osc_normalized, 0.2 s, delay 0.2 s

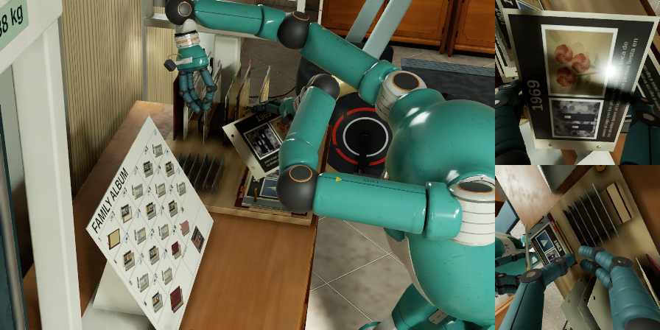R 541 -346 185, -22 35 -91, 65 -64 -40, 5, tips 0 -11 144, 12 10 146, -12 11 146. L 371 -265 140, 33 -52 -79, -49 62 -61, 126, tips 0 82 141, 12 -82 141, -12 -82 141. Base. Camera 691 1389 1104, -13 -84 -53, -99 12 5

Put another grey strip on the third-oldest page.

[0.098, -0.022, -0.122, -0.076, -0.100, 0.145, 1.00, 0.000, 0.050, -0.027, 0.000, -0.045, -0.017, 0.000, -0.037, -0.019, -0.027, 0.014, -0.031, 0.105, 0.118, 0.146, -1.00, 0.000, 0.000, 0.000, 0.000, 0.008, 0.002, 0.000, 0.000, 0.000, 0.000, 0.000, 0.000]
